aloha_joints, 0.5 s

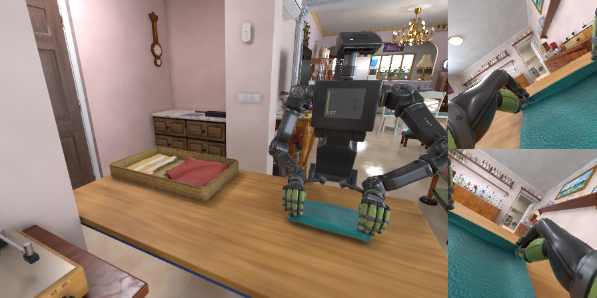R joints 19 14 -35 81 -60 -24 88, 626 -97 842, 74 15 -66, 66 1 75, 1, tips 16 36 125, 22 52 126, 4 51 127, -13 47 122, -27 49 110. L joints 51 29 -91 81 -45 -54 121, 625 94 843, 74 -14 -66, -66 0 -75, 0, tips 16 -37 125, 22 -51 126, 4 -50 125, -13 -47 122, -28 -49 110. Torso joints 444. Base. Camera 1334 -21 1295, -85 -44 -31, -46 89 -1
[0.885, 0.504, -1.585, 1.411, -0.792, -0.948, 2.119, 0.00, 0.016, -0.037, 0.125, 0.022, -0.051, 0.126, 0.004, -0.050, 0.125, -0.013, -0.047, 0.122, -0.028, -0.049, 0.110, 0.335, 0.251, -0.617, 1.411, -1.039, -0.413, 1.542, 0.01, 0.016, 0.036, 0.125, 0.022, 0.052, 0.126, 0.004, 0.051, 0.127, -0.013, 0.047, 0.122, -0.027, 0.049, 0.110, 0.444, 0.000, 0.000, 0.000]

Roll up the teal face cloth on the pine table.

[0.837, 0.491, -1.591, 1.379, -0.940, -1.003, 2.199, 0.00, 0.017, -0.055, 0.118, 0.020, -0.041, 0.122, 0.005, -0.047, 0.123, -0.013, -0.047, 0.122, -0.028, -0.049, 0.110, 0.263, 0.204, -0.546, 1.384, -1.432, -0.357, 1.827, 0.00, 0.017, 0.053, 0.119, 0.020, 0.040, 0.122, 0.005, 0.044, 0.123, -0.013, 0.047, 0.121, -0.027, 0.049, 0.110, 0.444, 0.000, 0.000, 0.000]
